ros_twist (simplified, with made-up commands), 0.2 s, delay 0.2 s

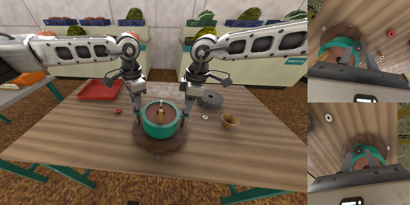R 429 -110 157, 0 0 -100, -98 17 0, 40. L 436 98 157, 0 0 -100, 81 59 0, 40. Base. Head 3 41. Camera 124 5 438, 75 5 -66, 6 -100 0

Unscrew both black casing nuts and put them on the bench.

right_twist: {linear: {x: -0.002, y: 0.000, z: -0.066}, angular: {x: 0.00, y: 0.00, z: 0.00}}
right_gripper: {position: 0.040}
left_twist: {linear: {x: -0.001, y: 0.004, z: -0.065}, angular: {x: 0.00, y: 0.00, z: 0.00}}
left_gripper: {position: 0.040}
cmd_vel: {linear: {x: 0.000, y: 0.000}, angular: {z: 0.00}}
head: {pan: 0.00, tilt: 0.00}
